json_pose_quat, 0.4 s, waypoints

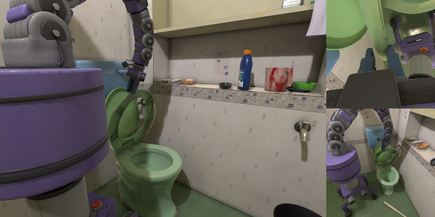R 491 -26 795, -10 33 -94, -32 -90 -29, 25. Base. Camera -323 -450 930, 93 27 -26, 28 -96 0
{"arm": {"position": [0.491, -0.026, 0.795], "rotation": [0.160, -0.972, 0.154, 0.077], "gripper": 0.025}, "base": [0.000, 0.000, 0.000]}

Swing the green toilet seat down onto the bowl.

{"arm": {"position": [0.463, -0.107, 0.745], "rotation": [0.199, -0.966, 0.149, 0.069], "gripper": 0.048}}
